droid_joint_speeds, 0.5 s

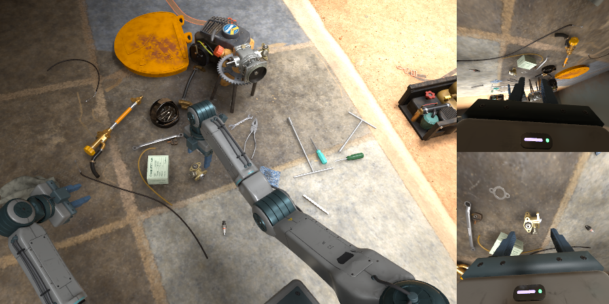R joints 53 4 45 9 -102 -97, 755 -265 117, -7 12 -99, -99 -10 6, 74. L joints 49 1 61 44 -90 -83, 792 112 229, 26 -68 -68, 96 11 26, 33. Torso joints 25. Camera 228 87 1167, 39 -36 -85, -61 -79 6

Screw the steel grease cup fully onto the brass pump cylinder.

done
